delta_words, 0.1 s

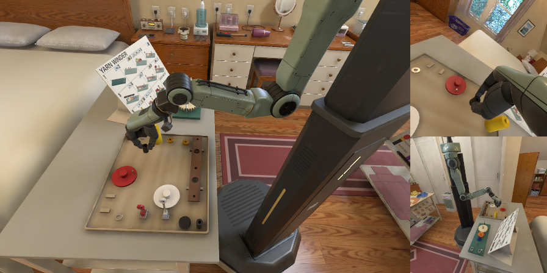R -185 516 467, -2 100 -1, -99 -1 13, 4, tips 20 41 148, 21 73 150, 8 54 76, -13 52 67. Base. Camera 630, 4 70 71, 100 -5 0

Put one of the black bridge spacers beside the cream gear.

R right 19 up 7 away 47 ccw 1 close 4t501511497i502489497m500500500r500500500 B500500500
